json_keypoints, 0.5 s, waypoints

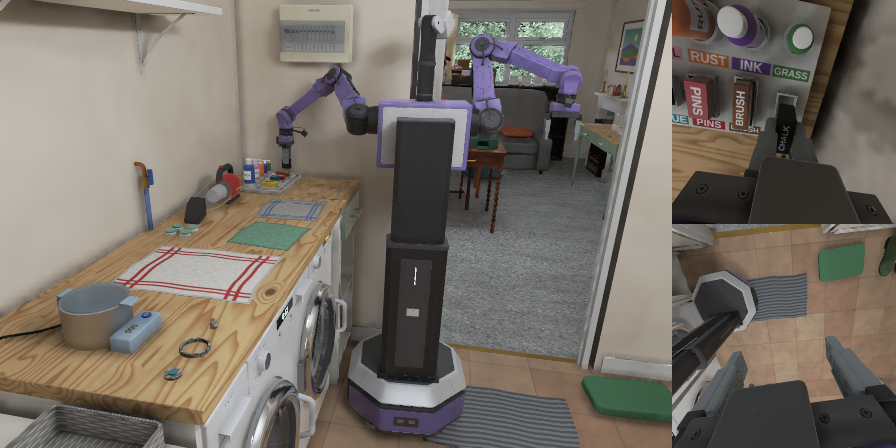R 76 -515 1210, 0 0 -100, 0 -100 0, 94. L 427 611 1001, 0 0 -100, 99 -11 0, 19. Base. Camera -1886 112 1509, 94 10 -33, 11 -99 1
{"right": {"points": [75.9, -514.9, 1330.0, 75.9, -457.9, 1210.0, 75.9, -571.9, 1210.0]}, "left": {"points": [426.6, 610.5, 1121.0, 446.6, 608.7, 1001.0, 407.4, 612.9, 1000.9]}, "base": [0.0, 0.0, 0.000]}

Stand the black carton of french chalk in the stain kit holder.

{"right": {"points": [74.9, -515.2, 1330.0, 74.9, -458.2, 1210.0, 74.9, -572.2, 1210.0]}, "left": {"points": [426.2, 610.0, 1109.0, 445.3, 608.8, 989.1, 408.7, 612.8, 988.9]}, "base": [0.4, 0.0, -0.001]}
